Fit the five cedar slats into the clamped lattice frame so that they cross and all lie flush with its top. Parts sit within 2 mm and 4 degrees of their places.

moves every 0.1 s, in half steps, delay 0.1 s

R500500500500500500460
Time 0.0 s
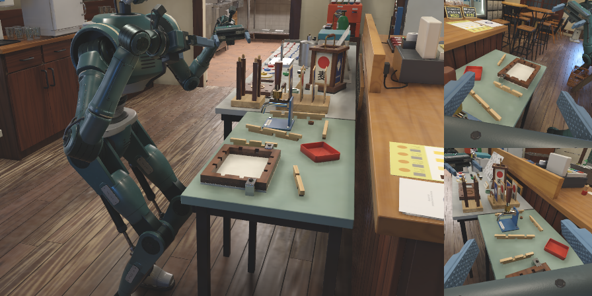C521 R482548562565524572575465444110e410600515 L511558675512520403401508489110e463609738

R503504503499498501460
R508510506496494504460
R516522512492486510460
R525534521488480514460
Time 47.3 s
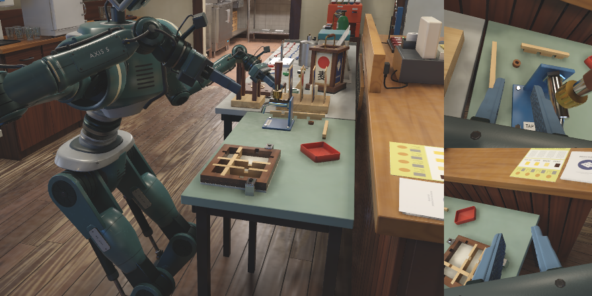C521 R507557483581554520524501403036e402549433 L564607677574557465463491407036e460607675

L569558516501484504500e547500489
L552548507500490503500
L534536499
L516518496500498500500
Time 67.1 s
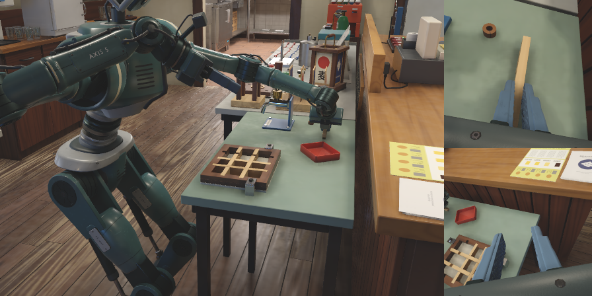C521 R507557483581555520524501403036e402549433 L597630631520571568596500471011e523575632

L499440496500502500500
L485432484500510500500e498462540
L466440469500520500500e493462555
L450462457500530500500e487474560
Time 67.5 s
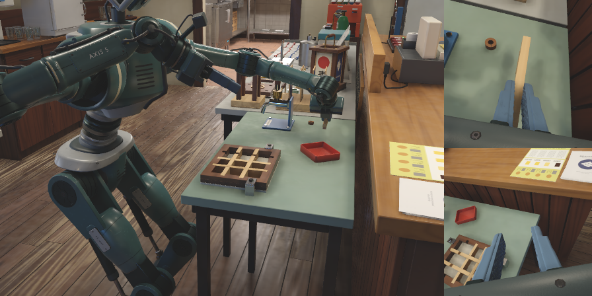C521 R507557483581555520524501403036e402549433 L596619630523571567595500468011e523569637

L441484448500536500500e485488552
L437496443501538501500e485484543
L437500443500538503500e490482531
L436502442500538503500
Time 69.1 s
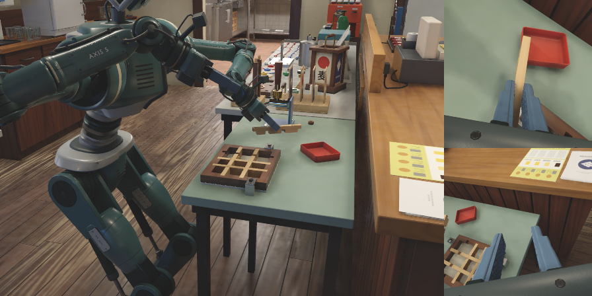C521 R507557483581555520524500403036e402549433 L543614583570571511516500401011e520565650

L432502440500538500500e514498465
L432504440499538501500e518482457
L436508442500536500500e518486451
L447520454500530500500e512500459
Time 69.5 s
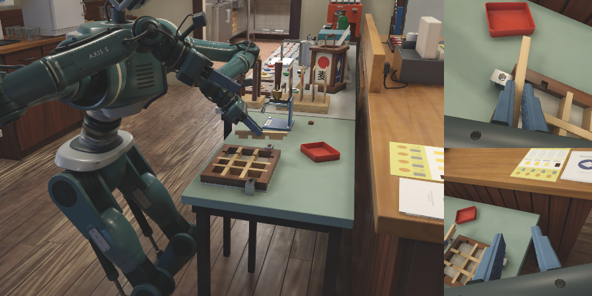C521 R507557483581555520524500403036e402549433 L529614570570570491488500401011e523564642

L462528467500522500500e506512471
L480526483e502516485
L493518493501504501500
L499510499
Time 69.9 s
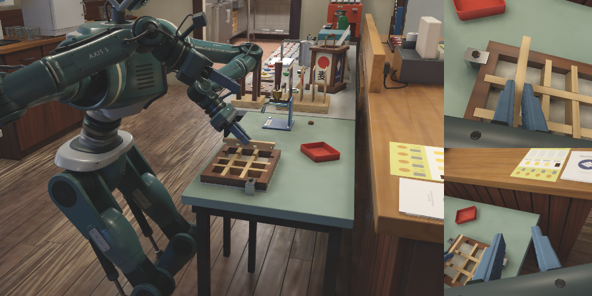C521 R507557483581555520524500403036e402549433 L520618563568570480472500404011e524566635

hold
hold
hold
L497510500494500505500
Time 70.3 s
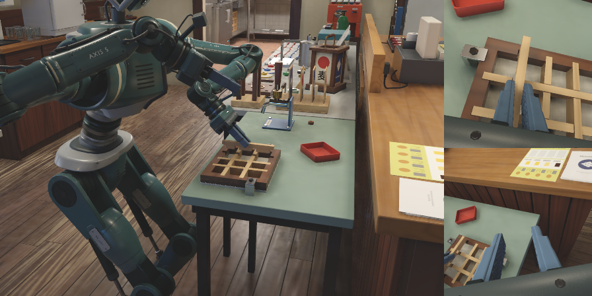C521 R507557483581555520524500403036e402549433 L520620563568571480472501404011e524567635

L494520500490500509500
L497520500490500507500
L500514500491500505500
L504506499493500504500
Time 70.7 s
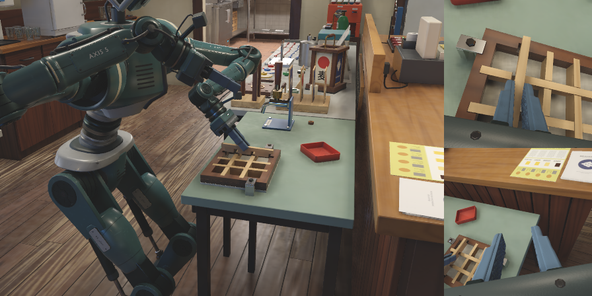C521 R507557483581555520524501403036e402549433 L520623562564573475472492404011e523569639

L507504499494500503500
L509506498496500501500
L507504496494500497500
L506506497492500497500e500494503
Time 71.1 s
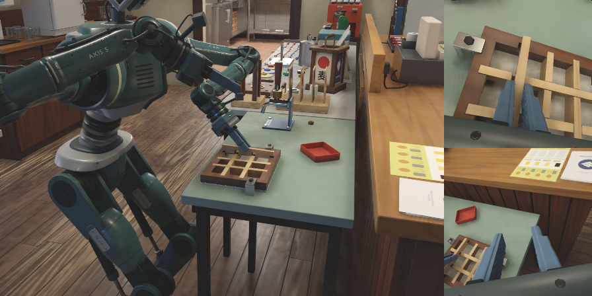C521 R506557483581554520524500403036e402549433 L520624562564572473472488405011e522569641

L504510499490500498500e503482500
L501514499493500498500e511464482
L501518501e516452467
L503512506501498499500e513462472
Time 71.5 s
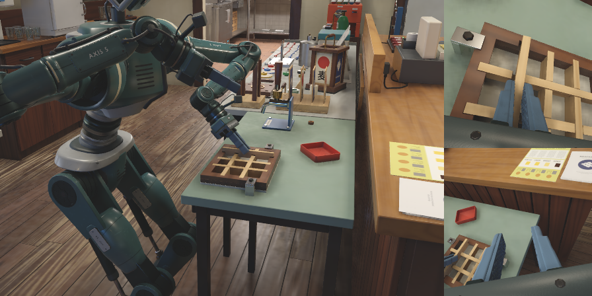C521 R507557483581554520524500403036e402549433 L520626562565570469472484405011e523566640

L505506512e505474487
L505506512e505474490
L505504509500500500500e505466487
L505504509504502499500e503476492
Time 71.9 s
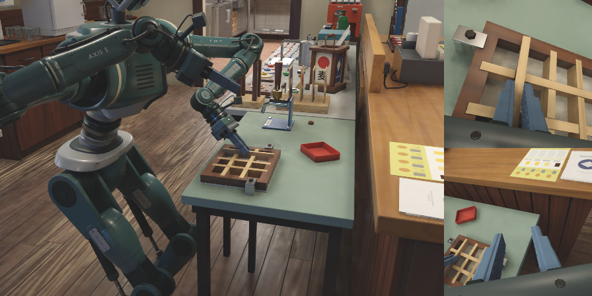C521 R507557483581554520524501403036e402549433 L520627563565569469472484405011e525559636

L505506509507504499500e500488494
L504506504513502496500e503498476
L501508501517500495500
L501510499519498494500
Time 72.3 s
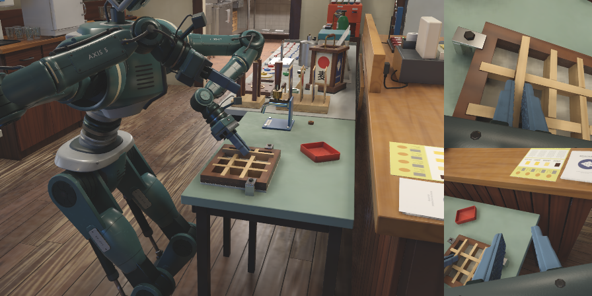C521 R507557483581554520524501403036e402549433 L520627563566570472471489405011e526555633

L501510499517498495500
L503510500
L503508500
L503506500
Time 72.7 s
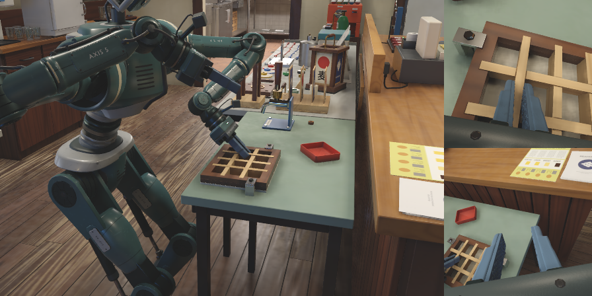C521 R507557483581554520524500403036e402549433 L520629563568571479472498404011e527557626

hold
hold
L503502500500500500515
hold
hold
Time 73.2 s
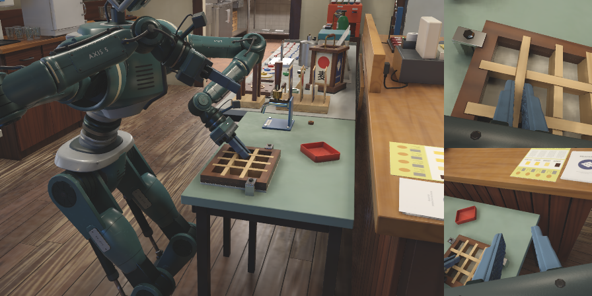C521 R507557483581554520524500403036e402549433 L520629563568570479472498404011e527557626

hold
L497498500500500500510
L496482501
L493462501e501474504
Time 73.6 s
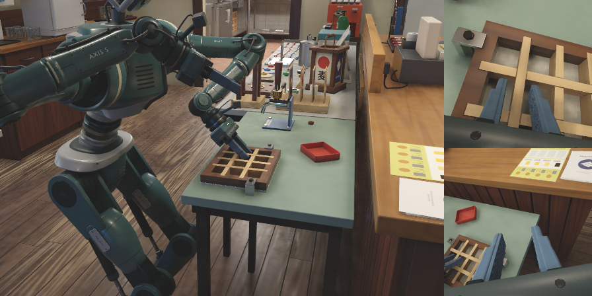C521 R507557483581555520524501403036e402549433 L521629563568570479472499404036e527556626

L494436503e499452511
L497424503e495444513
L503434500
L509458498
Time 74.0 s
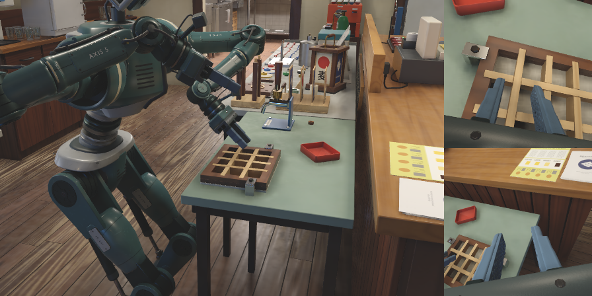C521 R507557483581555520524501403036e402549433 L520618564568570479472499404036e526549628

L507480496
hold
L500500500
hold
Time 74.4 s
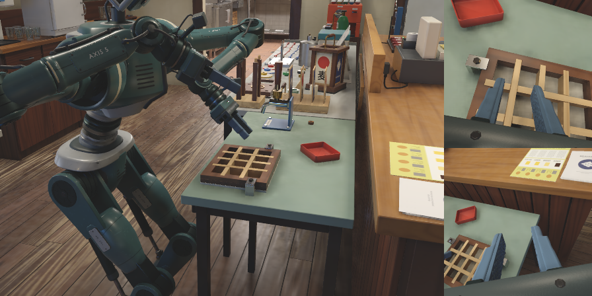C521 R507557483581555520524501403036e402549433 L521612563568570479472499404036e526545630

hold
hold
hold
hold
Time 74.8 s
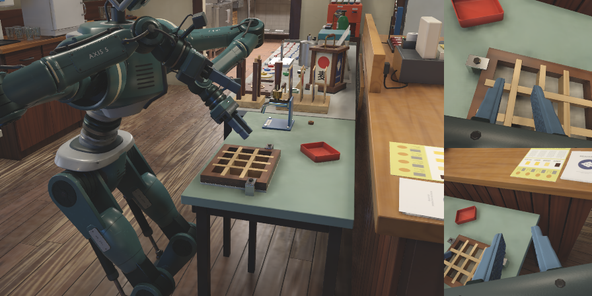C521 R507557483581555520524500403036e402549433 L521612563568570479472499404036e526545630

hold
hold
hold
hold
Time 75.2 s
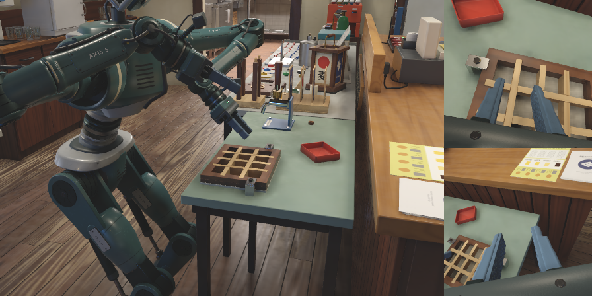C521 R507557483581555520524500403036e402549433 L521612563568570479472499404036e526545630

done
